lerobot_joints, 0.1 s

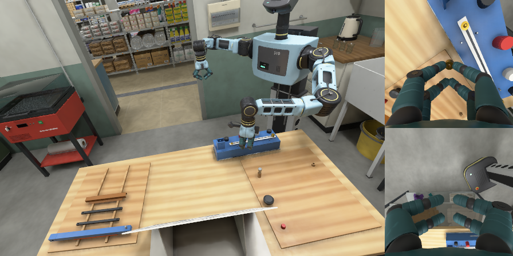R joints 95 87 -81 126 -81 101 70, 362 -340 235, 0 0 -100, -87 50 0, 13, tips 19 -15 109, 19 14 109, -19 15 109, -19 -15 109. L joints 67 38 -67 83 -109 95 -111, 540 209 105, 1 0 -100, -88 -47 -1, 9, tips 18 13 130, 19 -12 131, -19 -5 130, -19 6 130. Torso joints 715. Base. Camera 1083 678 770, -39 -70 -60, -81 57 -14
{"right_j1.pos": 94.9, "right_j2.pos": 86.8, "right_j3.pos": -80.6, "right_j4.pos": 125.7, "right_j5.pos": -81.4, "right_j6.pos": 101.3, "right_j7.pos": 69.7, "right_grip.pos": 11, "right_thumb_x.pos": 18.6, "right_thumb_y.pos": -14.7, "right_thumb_z.pos": 108.9, "right_index_x.pos": 18.6, "right_index_y.pos": 14.1, "right_index_z.pos": 108.8, "right_middle_x.pos": -18.6, "right_middle_y.pos": 14.8, "right_middle_z.pos": 108.8, "right_ring_x.pos": -18.6, "right_ring_y.pos": -14.8, "right_ring_z.pos": 108.7, "left_j1.pos": 67.5, "left_j2.pos": 38.3, "left_j3.pos": -67.2, "left_j4.pos": 83.2, "left_j5.pos": -108.8, "left_j6.pos": 95.5, "left_j7.pos": -111.3, "left_grip.pos": 8, "left_thumb_x.pos": 18.1, "left_thumb_y.pos": 13.4, "left_thumb_z.pos": 130.1, "left_index_x.pos": 18.6, "left_index_y.pos": -12.1, "left_index_z.pos": 130.9, "left_middle_x.pos": -18.6, "left_middle_y.pos": -5.2, "left_middle_z.pos": 129.7, "left_ring_x.pos": -18.6, "left_ring_y.pos": 5.8, "left_ring_z.pos": 129.8, "t1.pos": 714.8, "forward.pos": 0.0, "left.pos": 0.0, "turn_left.pos": 0.0}

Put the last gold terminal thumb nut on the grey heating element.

{"right_j1.pos": 94.9, "right_j2.pos": 86.8, "right_j3.pos": -80.6, "right_j4.pos": 125.7, "right_j5.pos": -81.4, "right_j6.pos": 101.3, "right_j7.pos": 69.7, "right_grip.pos": 11, "right_thumb_x.pos": 18.6, "right_thumb_y.pos": -14.1, "right_thumb_z.pos": 108.8, "right_index_x.pos": 18.6, "right_index_y.pos": 14.2, "right_index_z.pos": 108.8, "right_middle_x.pos": -18.6, "right_middle_y.pos": 14.0, "right_middle_z.pos": 108.4, "right_ring_x.pos": -18.6, "right_ring_y.pos": -14.4, "right_ring_z.pos": 108.3, "left_j1.pos": 68.3, "left_j2.pos": 34.7, "left_j3.pos": -65.6, "left_j4.pos": 83.2, "left_j5.pos": -109.6, "left_j6.pos": 98.8, "left_j7.pos": -86.5, "left_grip.pos": 0, "left_thumb_x.pos": 18.1, "left_thumb_y.pos": 3.8, "left_thumb_z.pos": 126.1, "left_index_x.pos": 18.6, "left_index_y.pos": 3.8, "left_index_z.pos": 123.3, "left_middle_x.pos": -18.6, "left_middle_y.pos": 7.6, "left_middle_z.pos": 122.6, "left_ring_x.pos": -18.6, "left_ring_y.pos": -7.5, "left_ring_z.pos": 122.7, "t1.pos": 714.7, "forward.pos": -0.1, "left.pos": 0.0, "turn_left.pos": 0.0}
